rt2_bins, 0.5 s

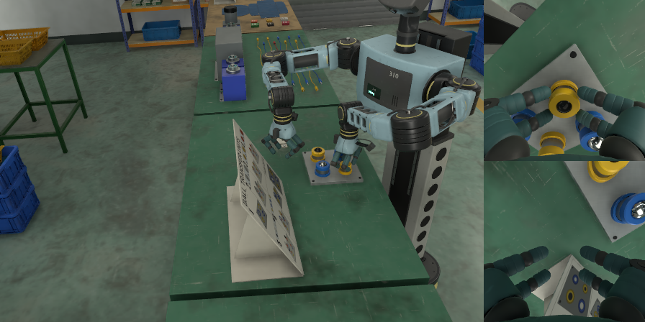R 456 -108 85, 0 0 -100, -42 91 0, 38, tips 19 -27 111, 19 27 112, -19 28 112, -19 -27 111. L 276 12 25, 0 0 -100, 91 42 0, 30, tips 19 23 108, 19 -24 108, -19 -23 109, -19 23 108. Base. Camera 1149 907 889, -38 -74 -56, -87 50 -6

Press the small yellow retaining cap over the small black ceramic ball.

0 128 128 128 128 128 128 168 128 128 128 128 128 128 128 128 128 128 128 128 130 135 169 129 127 128 167 128 131 131 128 125 131 128 125 130 128 131 131 128 128 128
